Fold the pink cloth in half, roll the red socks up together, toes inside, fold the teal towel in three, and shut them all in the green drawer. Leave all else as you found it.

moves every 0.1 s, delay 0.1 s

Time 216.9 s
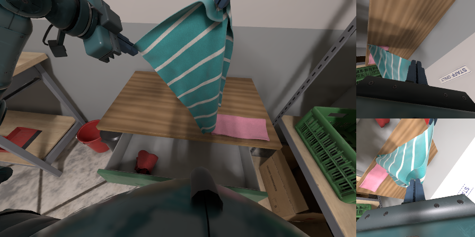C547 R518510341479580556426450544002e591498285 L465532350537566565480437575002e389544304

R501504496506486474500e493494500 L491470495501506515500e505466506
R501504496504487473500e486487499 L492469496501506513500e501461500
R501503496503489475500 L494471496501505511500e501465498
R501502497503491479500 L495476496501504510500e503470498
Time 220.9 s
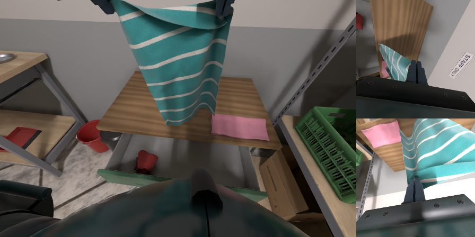C547 R518512338509577563401500514002e583492284 L460512347524574563510433574002e392523304

hold
hold
hold
hold
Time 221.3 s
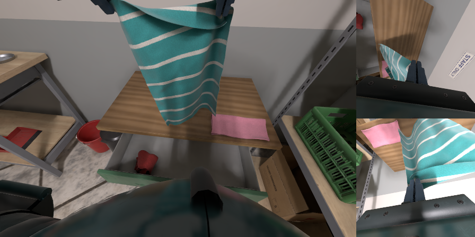C547 R518512338509577563401500514002e583492284 L460512347524574563510433574002e392523304

hold
hold
hold
R500500500500502503500
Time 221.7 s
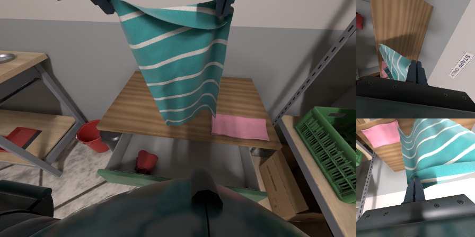C547 R518512338509577563401500514002e583492284 L460512347524574563510433574002e392523304

R500500500500504507500
R500501500500507512500
R500501500500510517500
R500500500499513522500
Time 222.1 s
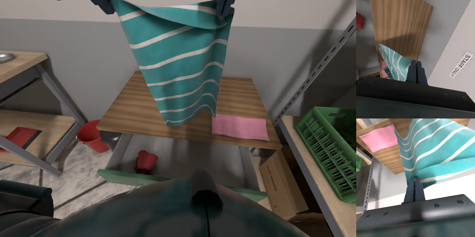C547 R518512338504578563403487522002e586494285 L460512347524574563510433574002e392523304

R500500500499515526500
R500500500498515527500
R500500500497514527500
R499500500496513527500
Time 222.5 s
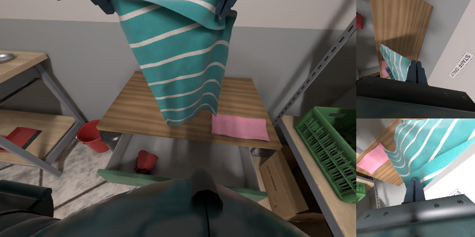C547 R518512338487578562422454542002e593499284 L460512347524574563510433574002e391523304

R500501500495512528500
R500501500493511528500
R500500500492511528500
R500500500491511527500
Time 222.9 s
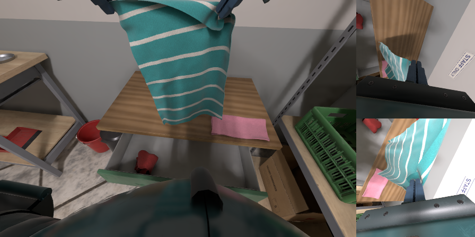C547 R518512338466573559455432558002e601507283 L460512347524574563510433574002e391523304

R500500500489509527500
R500500500486508526500
R500500501485507525500
R500500501486506523500e511515495
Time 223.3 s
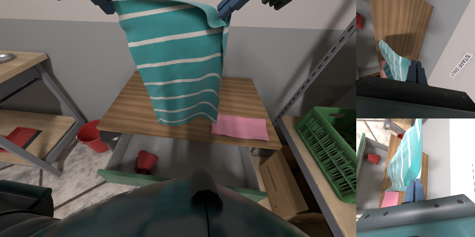C547 R518512338446566552491434575002e606516282 L460512347524574563510433574002e391523304

R500499500487505519500
R501499500491503513500
R500500500494502509500
hold
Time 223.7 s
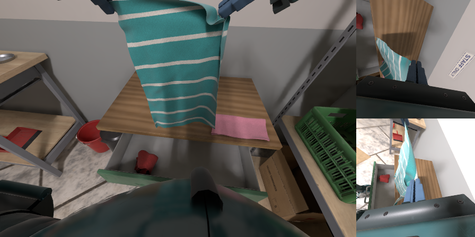C547 R518512338433559545511448585002e609520280 L460512347524574563510433574002e392523304

hold
R500500500500500500500
hold
hold
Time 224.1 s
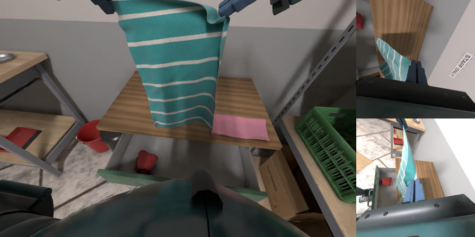C547 R518512338431558544513450586002e610521280 L460512347524574563510433574002e392523304

hold
hold
hold
hold
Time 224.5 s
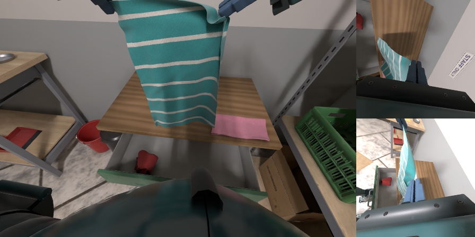C547 R518512338432558544513450586002e610521280 L460512347524574563510433574002e392523304

hold
hold
hold
hold
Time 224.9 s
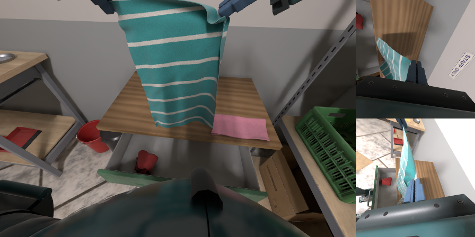C547 R518512338432558544513450586002e610521280 L460512347524574563510433574002e392523304

hold
hold
hold
hold
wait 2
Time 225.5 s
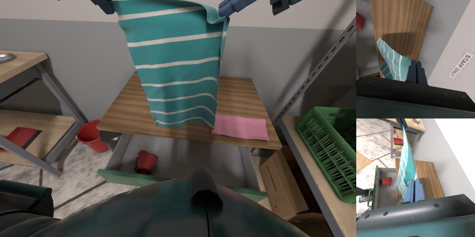C547 R518512338432558544513450586002e610520280 L460512347524574563510433574002e392523304

R499502499 L499500499
R498505499 L497501499e494497494
R497508498500500501500 L495501498501500501500e492494491
R496511497500499502500 L494501497e491497491
R495513496500499502500 L493501496
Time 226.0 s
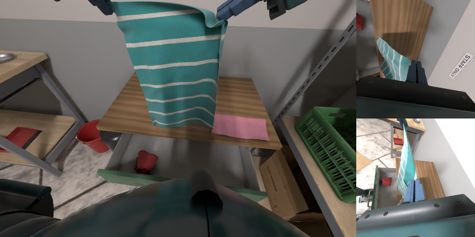C547 R517515338431557544513450585002e610522280 L459512346523573564511433573002e389521301

R495513497500499501500 L493501497
R496509498 L494500498
R498506499500500501500 L496500498
R500503499
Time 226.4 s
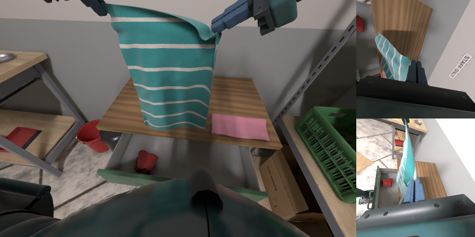C547 R515519336429556543513450585002e611525280 L456513345523573564511433573002e387522300

L499500500
R500500500
hold
hold
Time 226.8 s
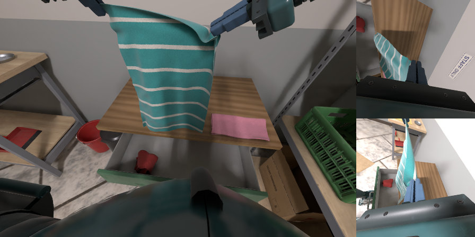C547 R515520336429555543513450586002e611525280 L456513345523573564511433573002e387522299

hold
hold
hold
hold
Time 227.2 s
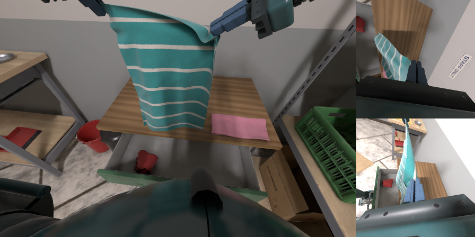C547 R515520336429555543513450586002e611525280 L456513345523573564511433573002e387522299

hold
hold
hold
hold
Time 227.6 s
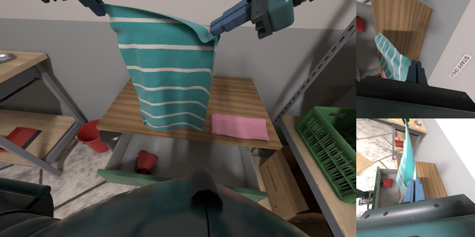C547 R515520336429555543513450586002e611525280 L456513345523573564511433573002e387522299

hold
hold
hold
hold
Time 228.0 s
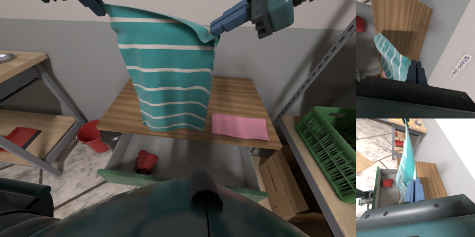C547 R515520336429555543513450586002e611525280 L456513345523573564511433573002e387522299

hold
hold
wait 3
R501503503500500499500 L500503503
R502507507501500499500 L501506507
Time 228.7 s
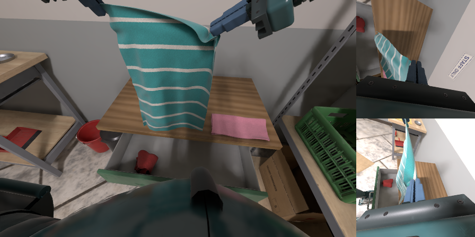C547 R515520337429556543513450585002e611525280 L456513345523573564511433573002e387522300

R502512513502501498500 L502511513
R503515518503501498500 L502514518
R504518521503501497500 L502517522500501500500
R505518524504501497500 L503517524
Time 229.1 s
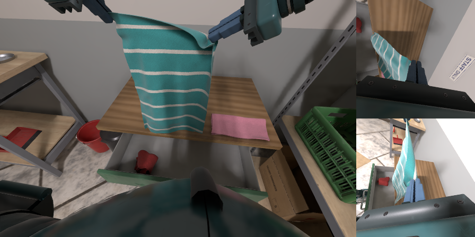C547 R516526344431556546512446583002e610528281 L457519353523574564511433573002e387526301

R505517527505501497500 L504516527
R505516530505502497500 L505516530502500500500
R506517533506502497500 L505516533
R506517535507502497500 L504516534502500499500
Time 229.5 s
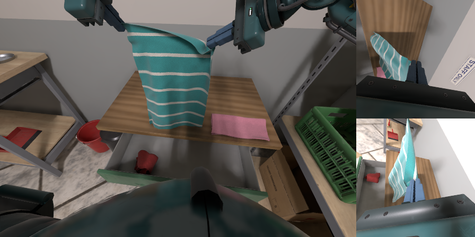C547 R518533356434555551511440579002e608532285 L459526365524573564511432572002e389529304

R507521535507502497500 L505520535503500499500
R506526534507502497500 L505525535504500500500
R506531534508502497500e494513506 L505529535504500500500e505512505
R507533534509502497500 L505533534504500499500
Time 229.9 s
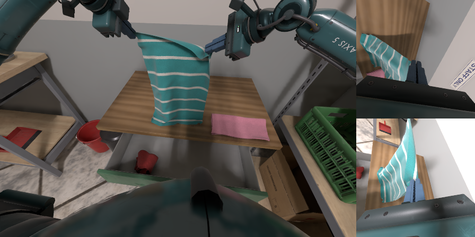C547 R520544371437552558510431572002e604537288 L461537380524570567511429570002e392535307

R507534534509502497500 L505534534504500499500
R506535533509502497500 L505534535504500499500
R506535533509503497500 L505534535505500499500
R507535534509503497500 L504534535505500499500
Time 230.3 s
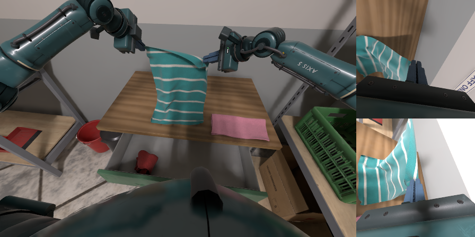C547 R522559386441546566509422562002e600546291 L463552395525566571510425565002e396542309

R507535533509503496500 L505534534505500499500
R507535533509503496500 L505535534505500499500
R506535533509503497500 L504535534506500499500
R506534532509503497500 L504534533506500499500
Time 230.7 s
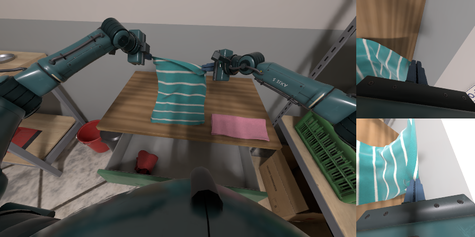C547 R524574400445540573507415552002e592554295 L465567410526560576509421560002e403550312

R506534530507502495500 L504535529505499500500
R506533527505501493500 L503535524503499500500
R506531521502499490500 L502532517
R504528515499497489500 L501529511e510507503
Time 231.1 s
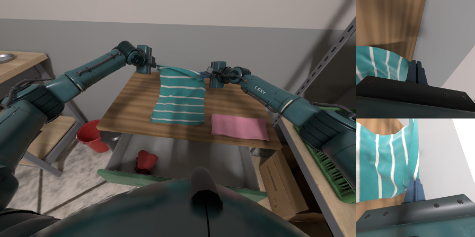C547 R526589411449540576498411546002e579561299 L467582420526557578509418557002e410556315

R503520510498497491500 L500522506500500500500e507506502
R502513505498498494500 L500514504e504504500
R502506502499499497500
L500501500
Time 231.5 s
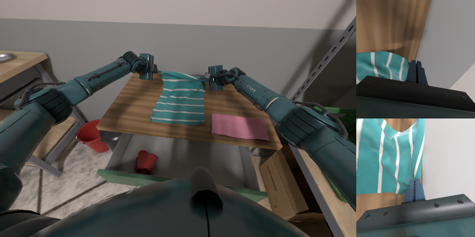C547 R526595414450547573488413548002e571561301 L467588422526557578509418557002e412557315

hold
L499500500
hold
R501500501500500499500 L499500500
R501503501500498494500 L499504499499500500500
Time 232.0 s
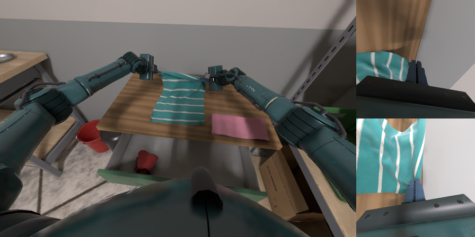C547 R527596414450547573487413548002e570561301 L467588422526557578509418557002e412557315

R501507500500496488500 L499510498498500500500
R501513500500493480500 L499517496496500501500
R502517500500490472500 L499524494494500501500
R502519498500488467500 L498527490493499501500
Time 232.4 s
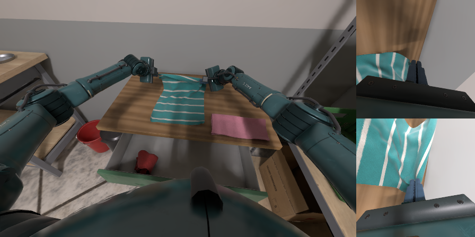C547 R527601414458560568459420544002e564557303 L467595421525561575509422561002e413559315

R501519494499488465500 L497527486492499501500
R500518490499488465500 L497524483492500501500
R499517486499488466500 L497523480491501501500
R499517484499488468500 L497524479491500502500
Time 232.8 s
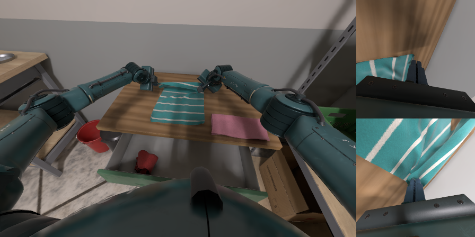C547 R526610410482576562418454533002e558554305 L466606414524570567510430570002e411562313

R499517483499489470500 L497523480491500502500
R498516483500490473500 L497522480491500501500
R497515484500491477500 L498519482491500501500
R498512488499494484500 L498515486493500501500
